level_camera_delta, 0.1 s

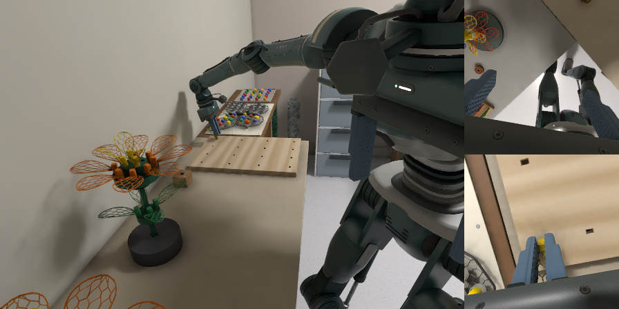R -106 484 1143, 23 97 -6, -26 0 -97, 10. L 141 174 219, 0 100 0, -29 0 96, 110. Base. Camera 518, -4 46 89, 100 9 0

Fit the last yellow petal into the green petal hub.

R500501500500500500499 L499500501500500500500 B500500500
